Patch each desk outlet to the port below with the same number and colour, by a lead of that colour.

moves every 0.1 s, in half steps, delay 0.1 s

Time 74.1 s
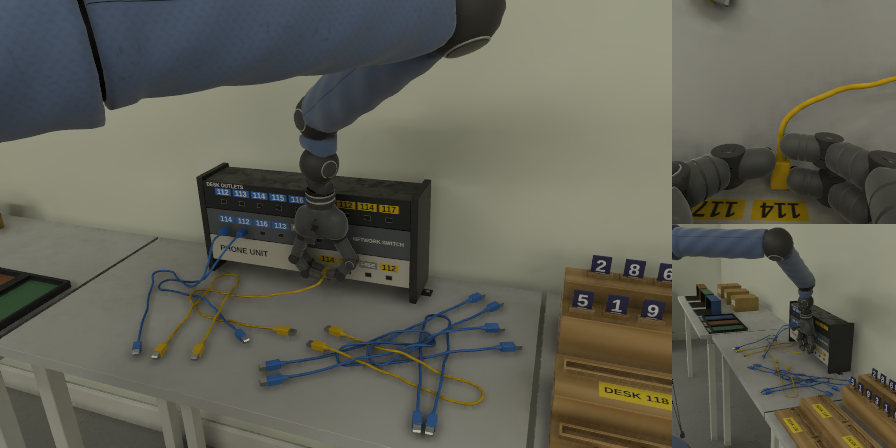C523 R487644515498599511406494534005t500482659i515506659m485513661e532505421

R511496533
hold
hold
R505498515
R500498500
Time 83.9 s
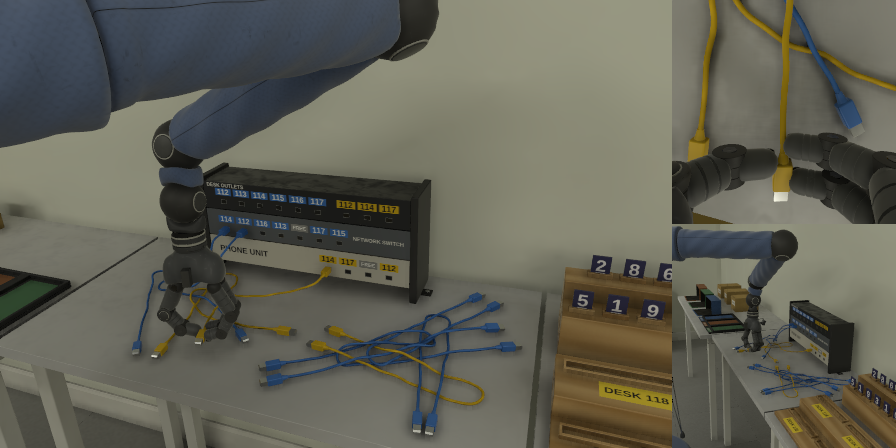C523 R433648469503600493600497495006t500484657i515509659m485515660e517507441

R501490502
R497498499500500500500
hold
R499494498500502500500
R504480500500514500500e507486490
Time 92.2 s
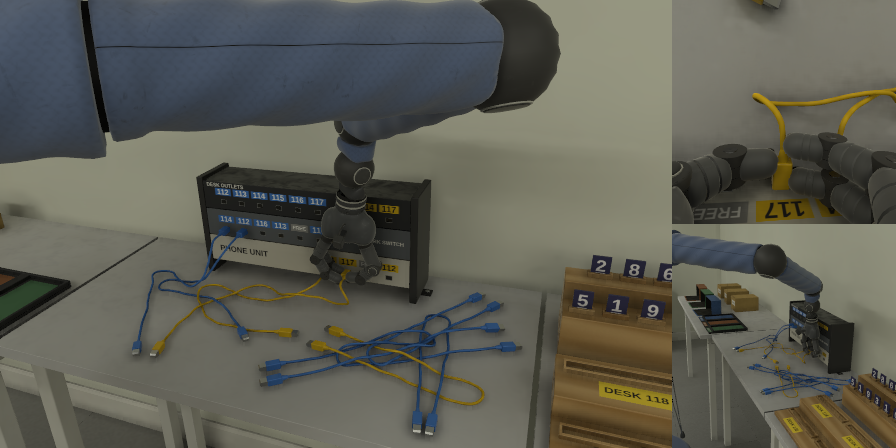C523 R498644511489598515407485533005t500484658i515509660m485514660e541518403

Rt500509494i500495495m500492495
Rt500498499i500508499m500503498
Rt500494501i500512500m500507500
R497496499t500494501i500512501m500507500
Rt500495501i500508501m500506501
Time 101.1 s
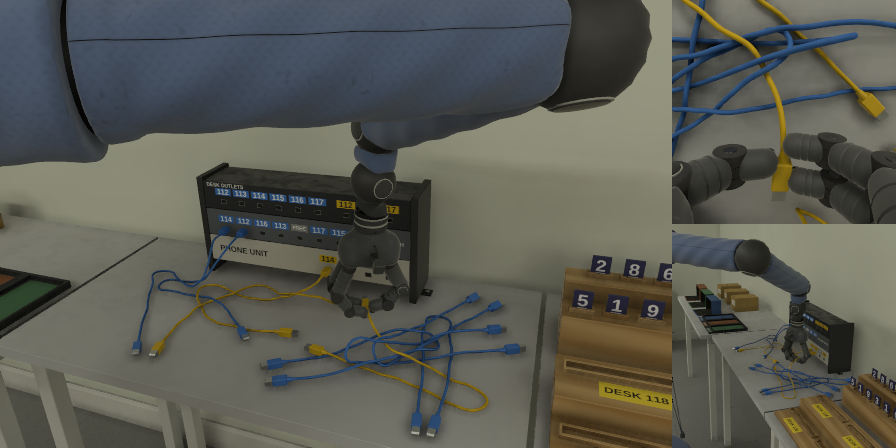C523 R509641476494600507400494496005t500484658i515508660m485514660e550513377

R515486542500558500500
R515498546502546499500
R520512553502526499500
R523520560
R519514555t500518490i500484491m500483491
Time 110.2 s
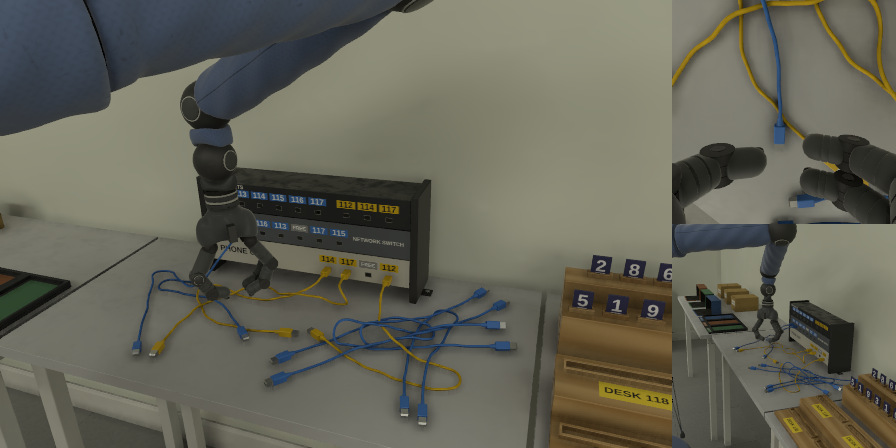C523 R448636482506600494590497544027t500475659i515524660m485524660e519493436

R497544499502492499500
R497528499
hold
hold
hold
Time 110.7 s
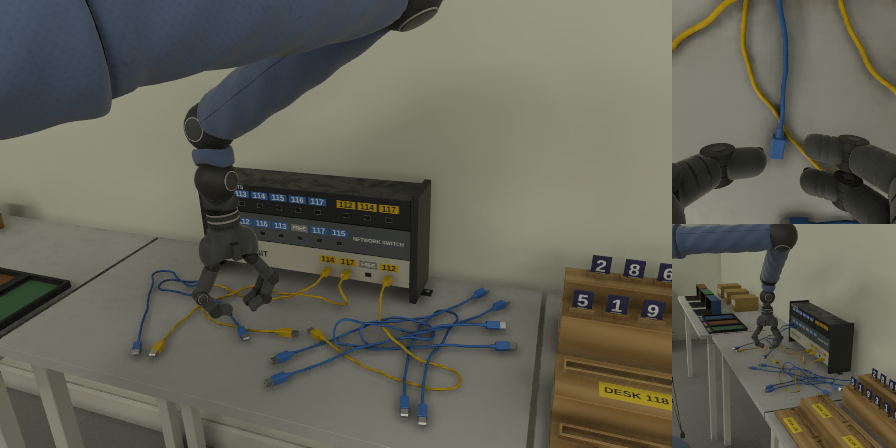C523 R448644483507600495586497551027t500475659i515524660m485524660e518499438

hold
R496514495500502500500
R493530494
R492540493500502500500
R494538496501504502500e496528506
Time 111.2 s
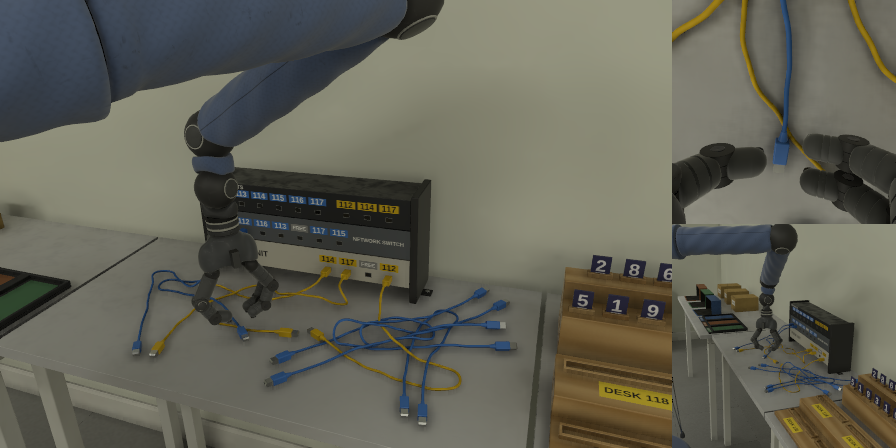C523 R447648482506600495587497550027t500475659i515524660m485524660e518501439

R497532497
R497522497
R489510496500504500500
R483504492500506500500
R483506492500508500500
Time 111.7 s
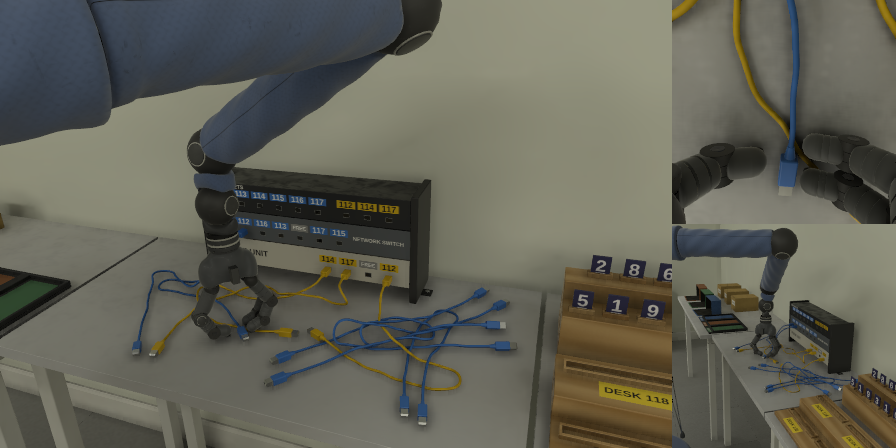C523 R446655481505600495588498547027t500475659i515524660m485524660e517506440

R489510494500508500500
R492506497
hold
hold
hold
Rt500504501i500496501m500495500
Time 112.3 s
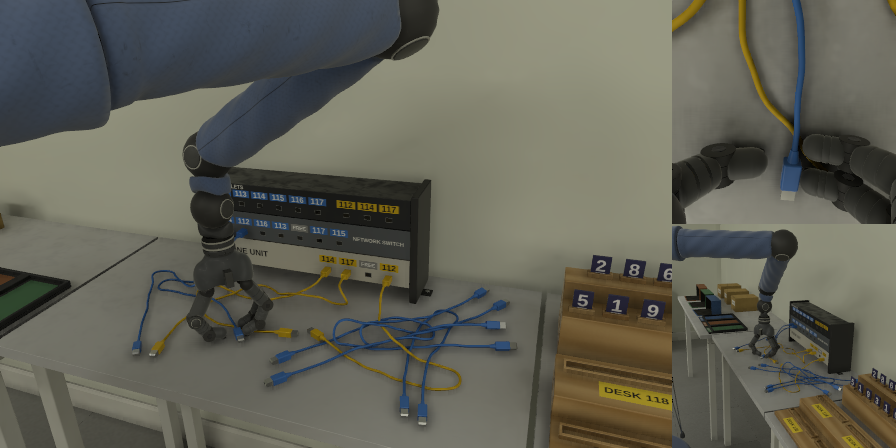C523 R444656480505600495590498543026t500475658i515524659m485524660e516508441

hold
hold
Rt500503500i500496501m500495500
Rm500495500
Ri500496501m500495500
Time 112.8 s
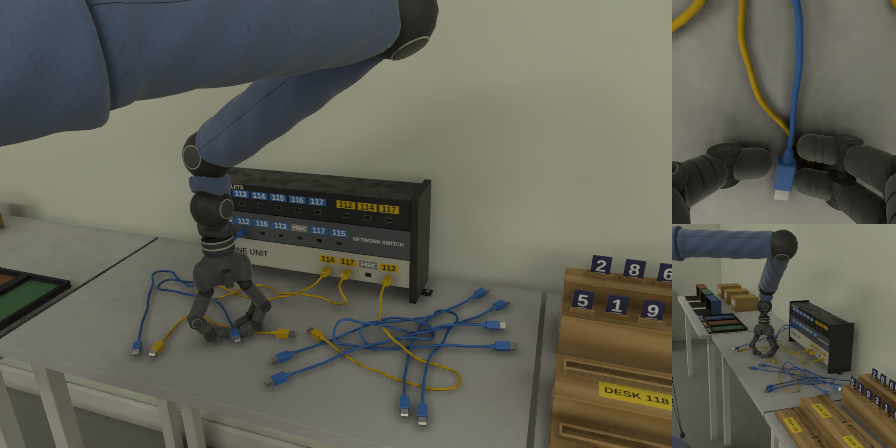C523 R443656480505600495590498543016t500480658i515519659m485518660e516508441

Rt500503501i500497501m500495500
Ri500497501m500495500
Rt500498501i500497501m500500501
Ri500496501m500501500
R499504498
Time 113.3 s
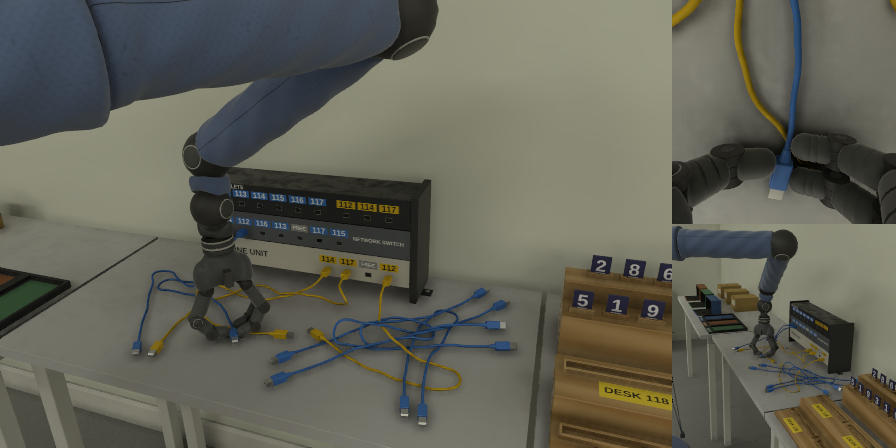C523 R443656480505600495590498543011t500482658i515514659m485515661e516508441

Ri500496501
Rt500499501
Ri500496501
hold
Ri500496501
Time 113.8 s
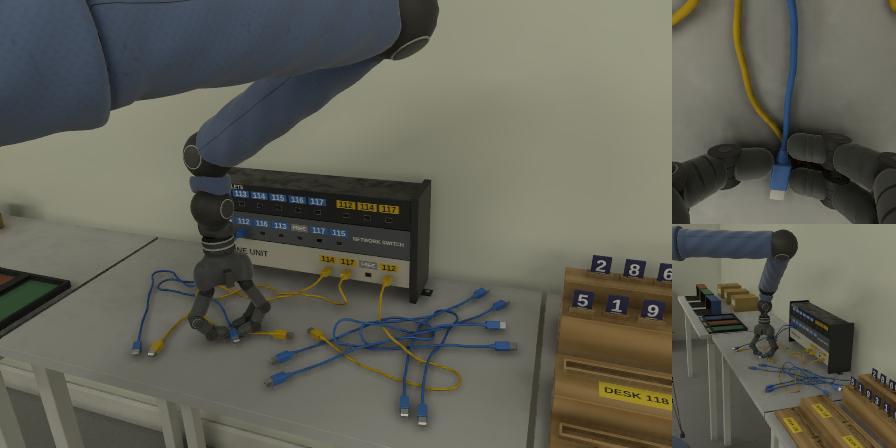C523 R444656480505600495590498543010t500480658i515511659m485515660e516508441

Ri500496501
Ri500496501
Ri500496501
Rt500501501i500501501
Rt500509497i500495498m500494497
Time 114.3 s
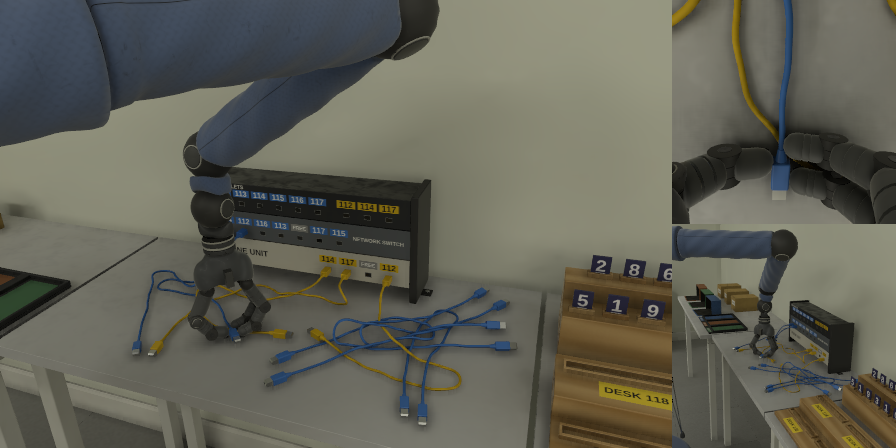C523 R444656481505600495590498543010t500480658i515509659m485515660e516508441

Rt500516492i500489494m500487494
Rt500521487i500483490m500482490
hold
Rt500520488
Rm500483491
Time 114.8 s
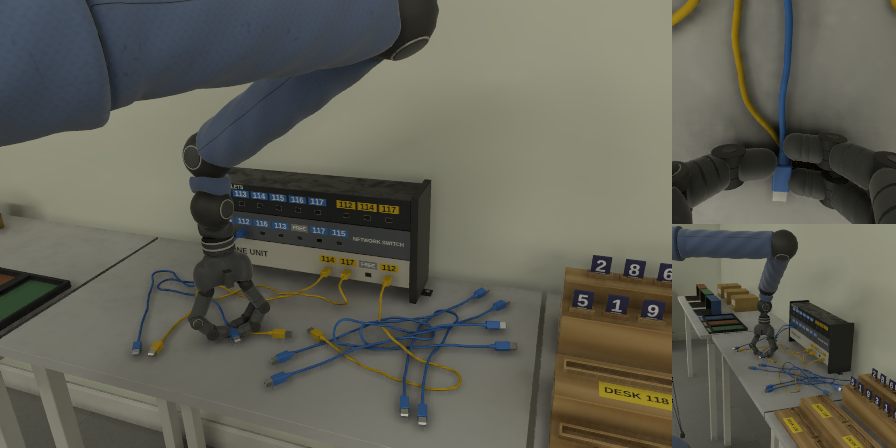C523 R444656480505600495590498543006t500483657i515508658m485514659e516508441

R499498498
R499488498
R498472501
R497456503t500517490i500485492m500485492
R495452509t500514492i500488494m500487494
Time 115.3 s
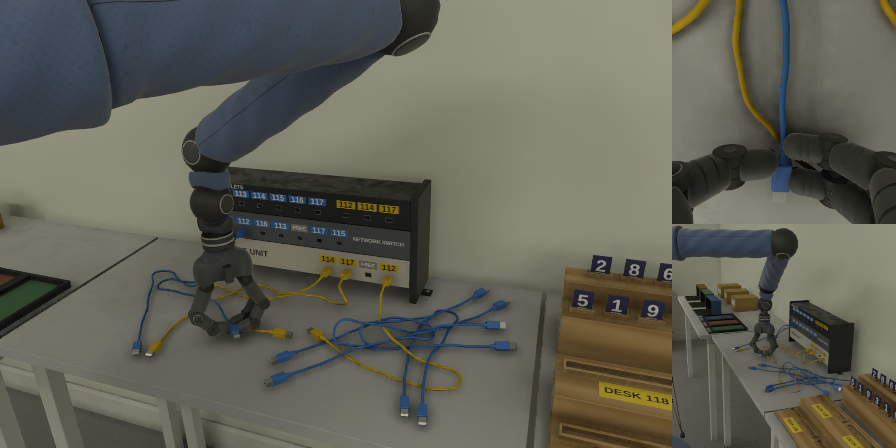C523 R444652481505600495590498543005t500484657i515509659m485514659e517507441

R495454518
R495464518i500487493
R497482508
hold
hold
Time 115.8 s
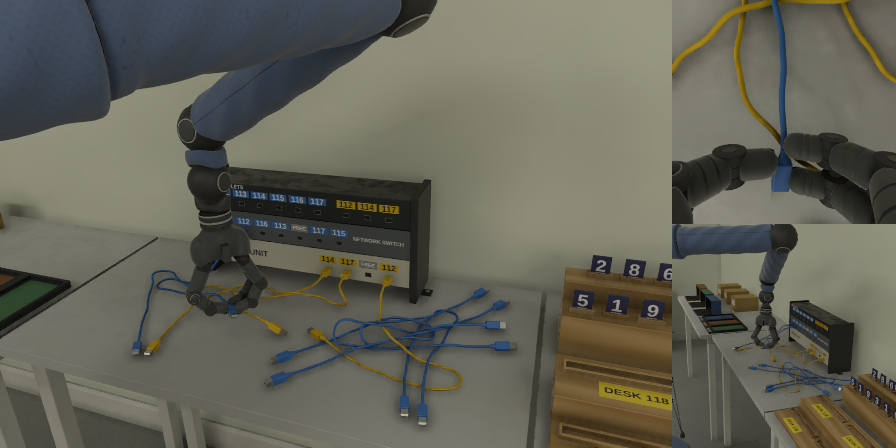C523 R443644484505600495590498543005t500484657i515509660m485514660e516501440

hold
hold
hold
R486492508501518497500
R477484517501536497500e487500515
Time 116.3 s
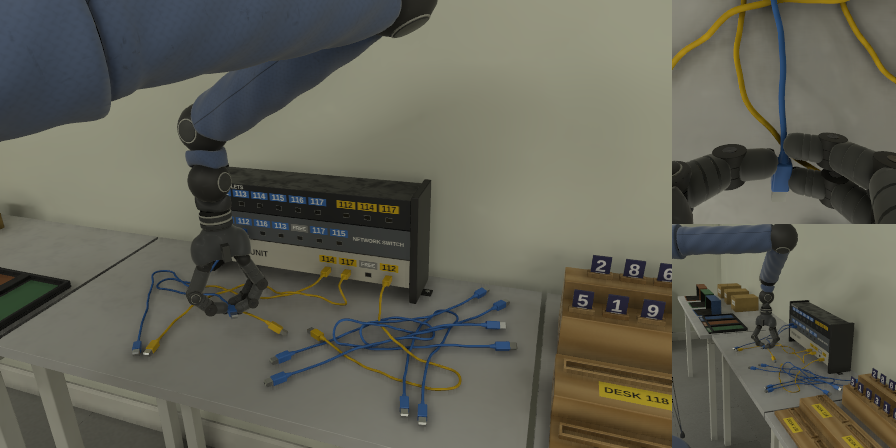C523 R443644484505600495591498542005t500484657i515509660m485514660e516501440

R469480523502554499500t500515491i500486492m500486492e483502516
R465478525502566499500t500517490i500485491m500484491
R466478522499572498500t500519488i500483490m500482490
R470476520499572498500t500520488i500482490
R473478519499574498500m500482490
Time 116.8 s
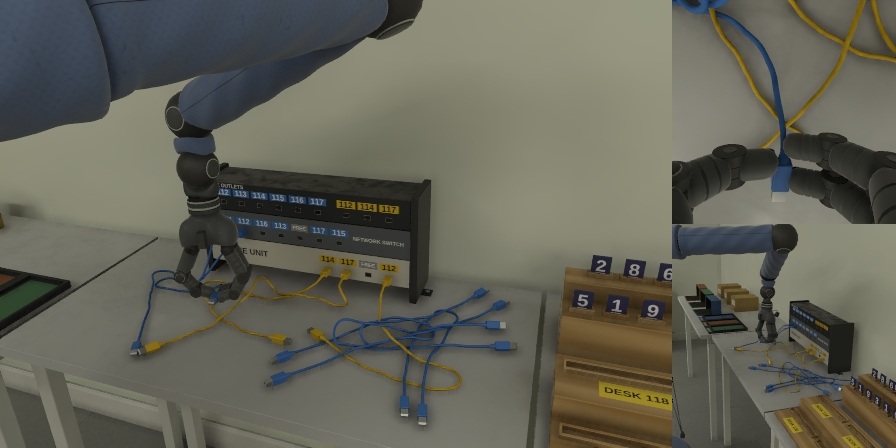C523 R436640489504600493600496494005t500484657i515509660m485514660e512502445

R475476518501576497500
R477476517501576497500e497508503
R478478514499574498500e497506503
R479478516499576498500
R480478514499576498500
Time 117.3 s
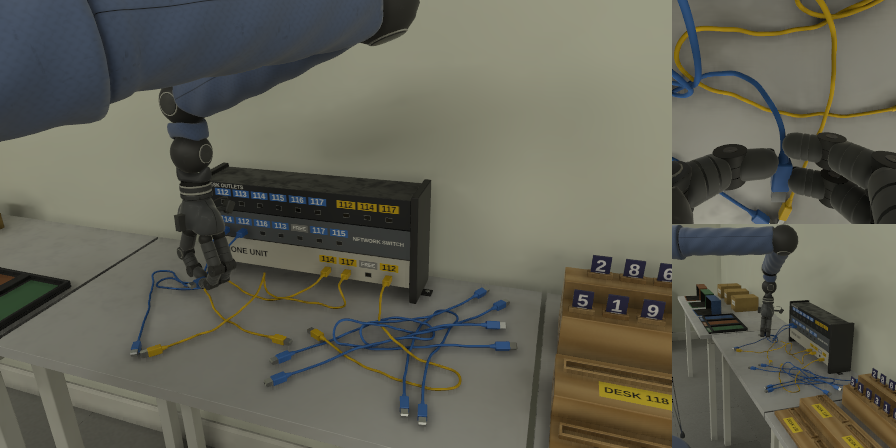C523 R430634495500600492569494428005t500484658i515508660m485514660e511504446

R480478514499574498500
R481478515499574498500e499488503
R482478517500576500500e495476503
R482476517500576500500e501488497
R483478515498574501500e503506497
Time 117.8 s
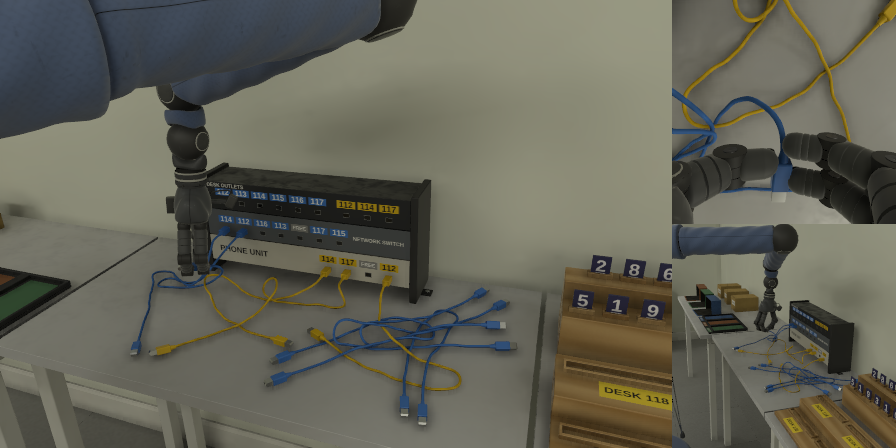C523 R425629500495600493507493400005t500484658i515508660m485514660e510503447

R484474518498576501500
R486478517498576501500
R486482517498574501500
R485476520498574501500
R486476522498576501500e503510497
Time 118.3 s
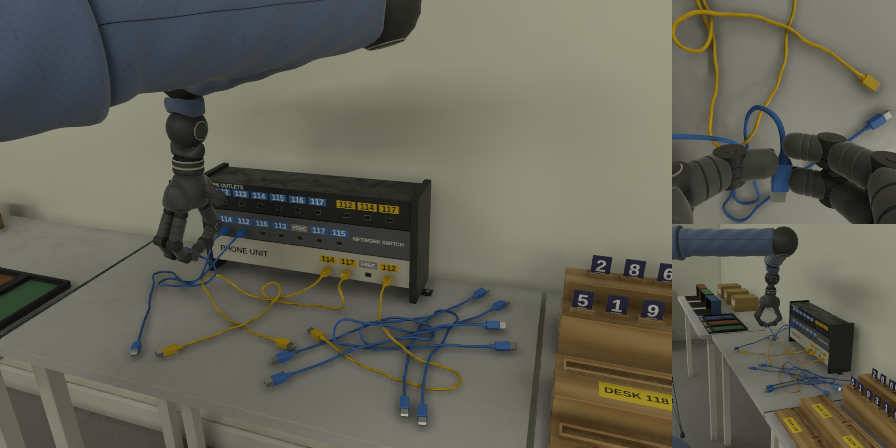C523 R422624504491599496447492415005t500484658i515508660m485514660e512505446

R490476522498576501500e506508495
R493476523498574501500e507502497
R497470528501574502500e501472497
R500476529501576502500e499470498
R505472531501576502500
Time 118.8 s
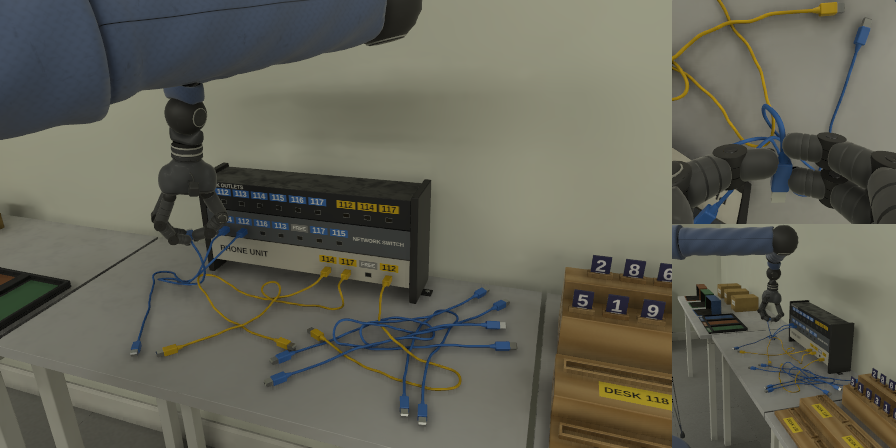C523 R420618511489599502406490468005t500484658i515508660m485514660e512504445

R511466533501572502500
R511474528498560501500
R510478531500546500500
R515480548500528500500
R521486561e486494513
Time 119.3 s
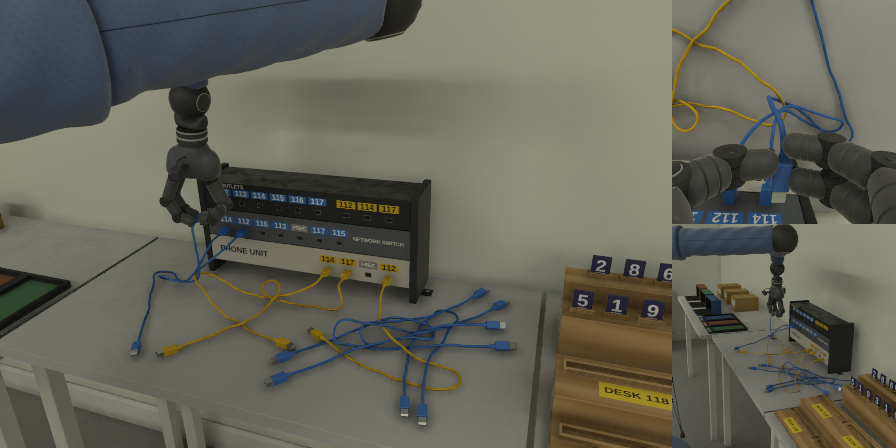C523 R423612521491599509405488528005t500484658i515508660m485514660e512502445

R519492555e486494513
R513496538e491498509
R507496519502500499500
hold
hold
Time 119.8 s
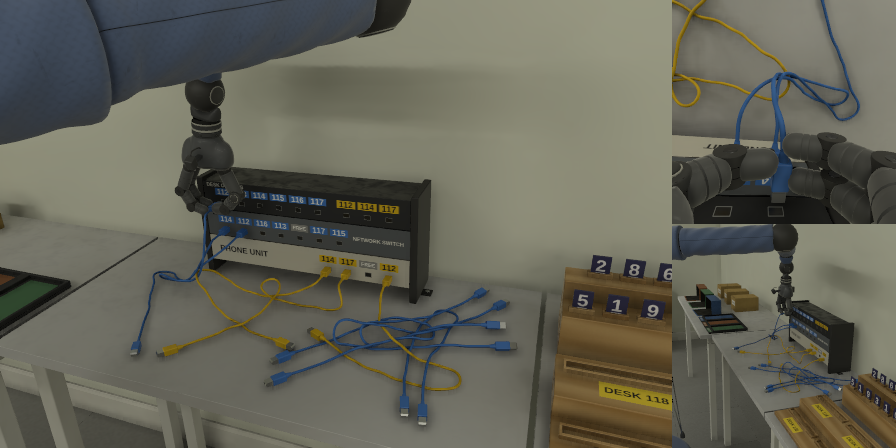C523 R427611531490599509405488530005t500484658i515508660m485514660e509501448

R497496499
hold
hold
R502498504499500503500
R503500507498498505500
R504500509
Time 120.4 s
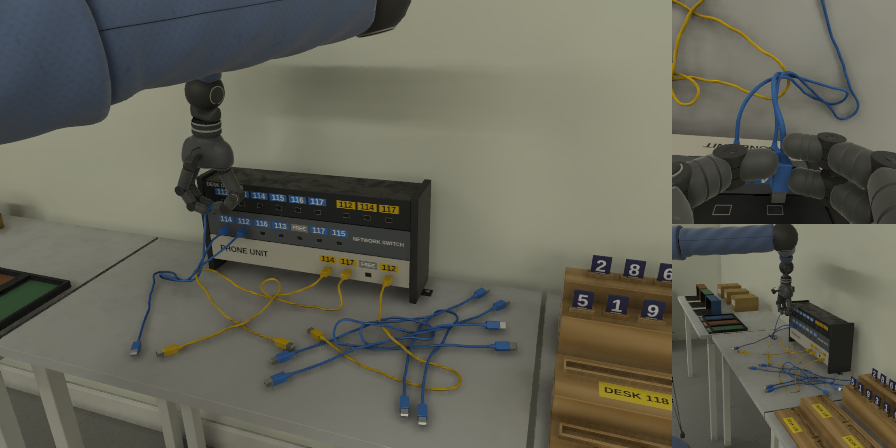C523 R427611532490599509405488530004t500484658i515508660m485514660e509501448

R502498508
R498496505
R497496503
R500496504
R500496504
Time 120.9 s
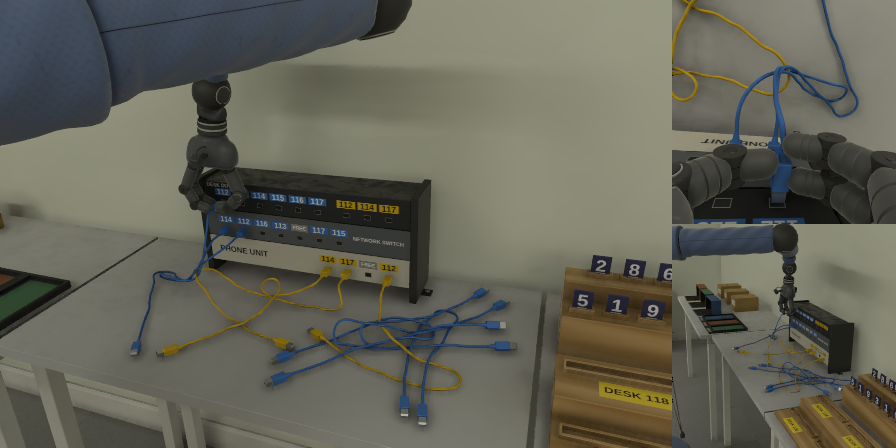C523 R428611534488599508405486529004t500484658i515508660m485514660e509502448

R500496504
R500498504
R501498506
R502496508
hold
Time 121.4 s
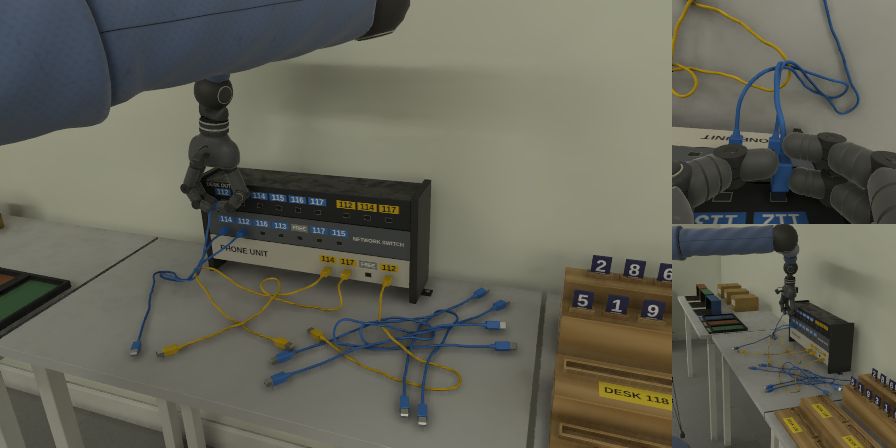C523 R429611535488599508405486529005t500484658i515508660m485514660e509502448

hold
hold
R500496504
R502496508
R502496510
R503496512
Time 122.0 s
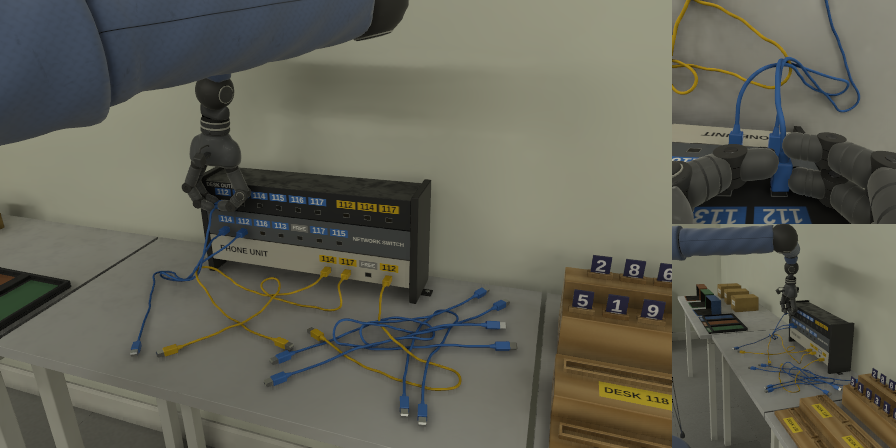C523 R429611536488599508405486529005t500484658i515508660m485514660e508502449

R504496514
R504496514
R504494514
R506494517
R507496521
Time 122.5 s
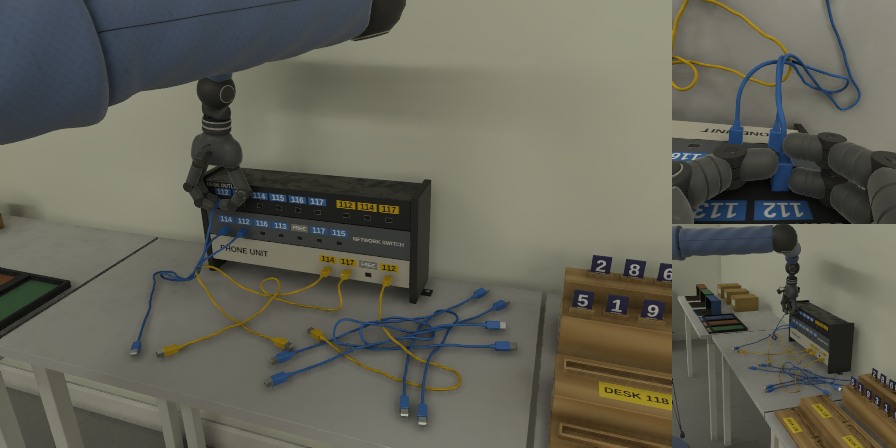C523 R430611538488599508405486529005t500484658i515508660m485514660e507503449

R509496524
R511494528
R512494530
Rt500521487i500481489m500481489
hold
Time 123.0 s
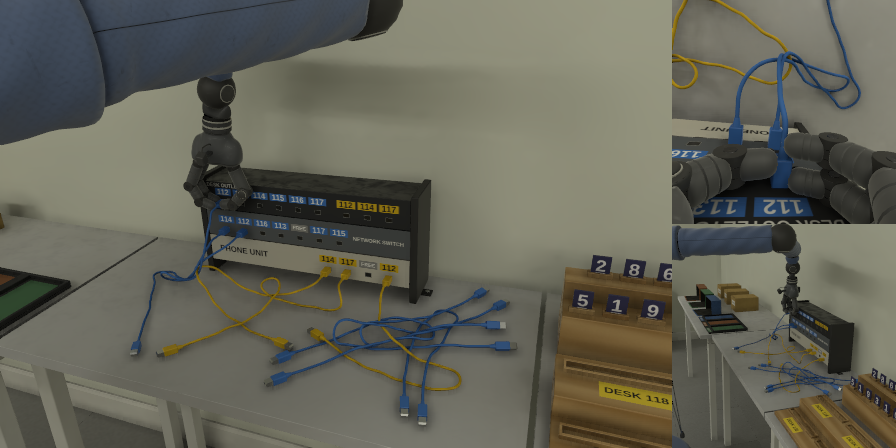C523 R430611538488599508405486529005t500484658i515509660m485514660e507503450

R510496526
hold
R509496524
R504496514
R501496502i500481489
R500496500t500515490i500488492m500487492
R500496500t500504497i500501497m500498497
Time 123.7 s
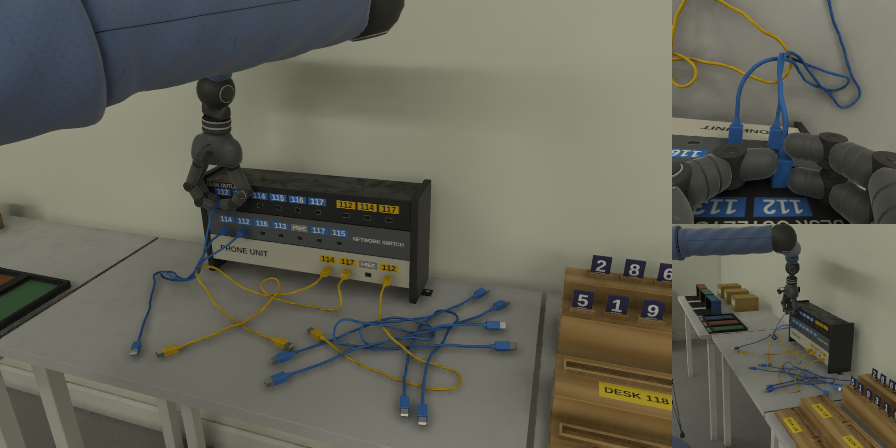C523 R430611538488599509405486529005t500484658i515509660m485513661e507503450

Rt500495500i500510499m500506499
Rt500494501i500511501m500507500
Rt500494501i500511501m500506500
Rt500497501i500505501m500506500
Ri500501500
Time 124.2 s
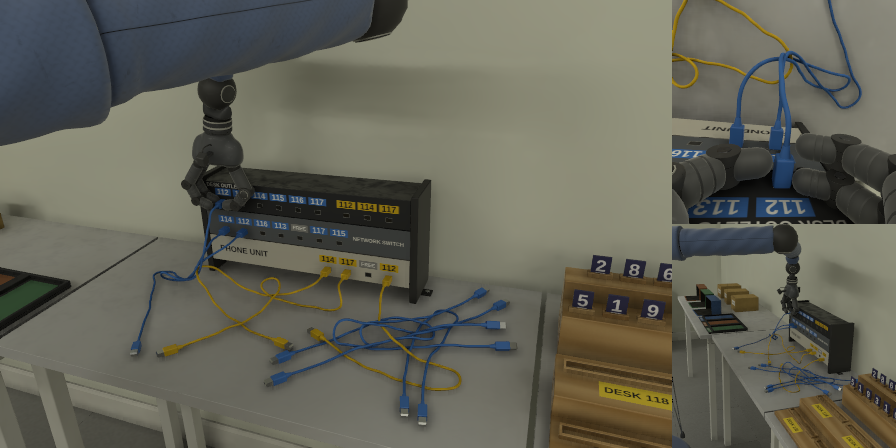C523 R430611538488599509405486529018t500478658i515520660m485519660e508503449

hold
R495496498t500501500
R493496494e500494500
R494498492e502500499
R493498490m500500501e502502499
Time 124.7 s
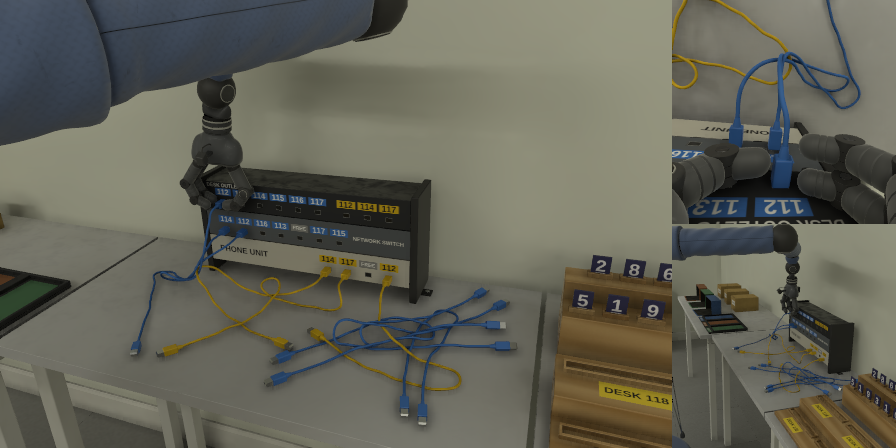C523 R430611538488599508405486529022t500478659i515521660m485523660e508502449

Rm500498501
Rm500498500
Rm500498500
Rt500505500i500495500m500495500
Rm500495500
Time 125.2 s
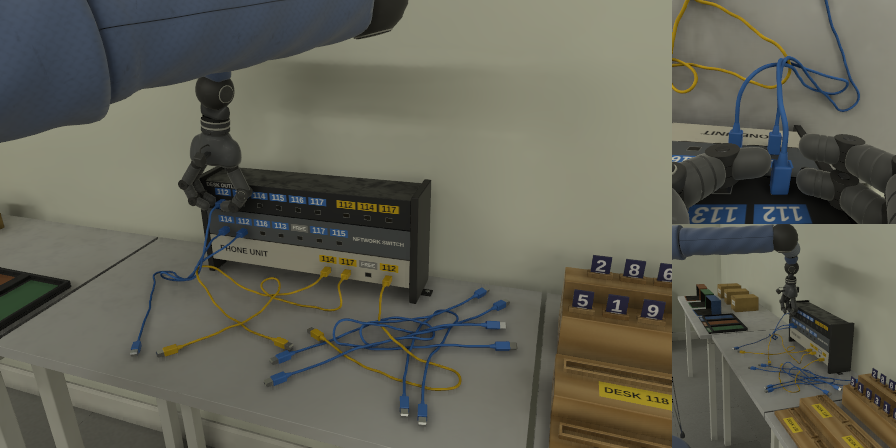C523 R429611537488599508405486529021t500478659i515521660m485521660e508502449

Ri500495500m500495500
Rt500498500i500495500m500495500
Ri500495500m500495500
Ri500495500m500500499
Ri500495500m500501499
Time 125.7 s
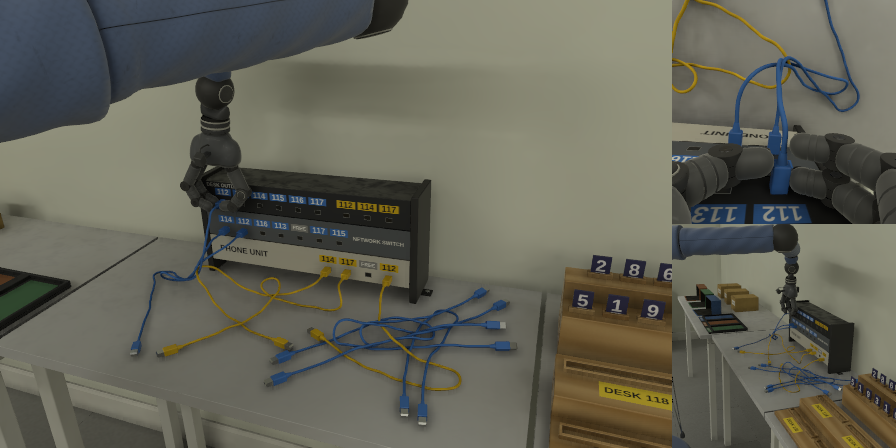C523 R429611537488599508405486529012t500480659i515513660m485515661e508502449

Ri500495500
Rt500505498i500498499m500496499
Rt500513493i500492494m500489495
Rt500520488i500486490m500483491
Rt500521487i500484490m500482490
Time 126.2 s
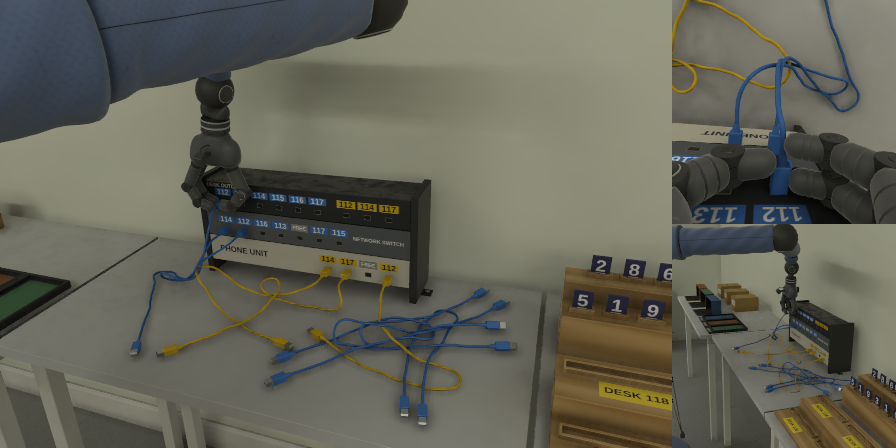C523 R429611537488599508405486529006t500483658i515509659m485514660e508502449

hold
Ri500486492
Rt500519488m500481491
hold
Ri500486491m500481490
R498496501
R500496504
R502496508
R502496510
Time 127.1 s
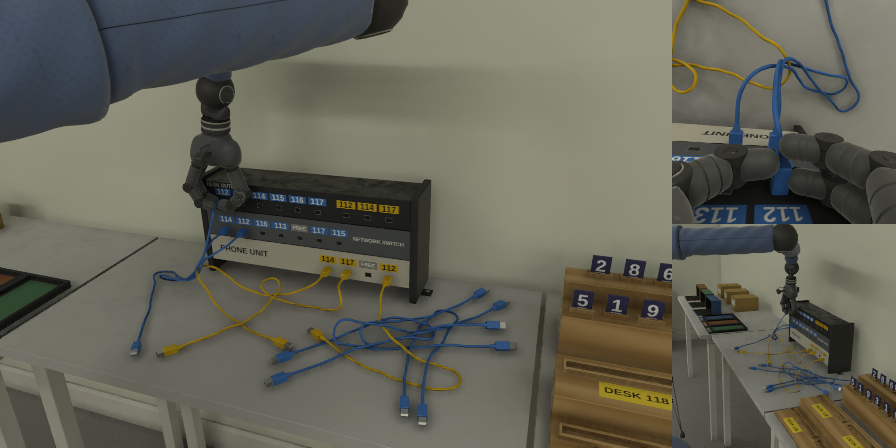C523 R430611537488599508405486529003t500485657i515506658m485514660e508502449

R504496514
R505496515
R505496520
R506496523
R507496525
